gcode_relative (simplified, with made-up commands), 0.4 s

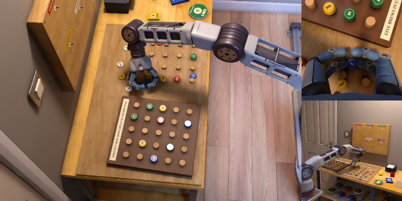R 1018 -64 25, -16 47 -87, 95 30 -1, 8, tips 18 -17 127, 18 7 125, -18 20 131, -18 -20 131. Base. Camera 821 720 1370, 11 -47 -88, -99 -11 -6

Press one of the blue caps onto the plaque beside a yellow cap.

G91 G1 X-10.4 Y8.0 Z25.7 A0.0 B0.0 C0.0 S5.2
M100 (index) 0.0 1.2 1.1
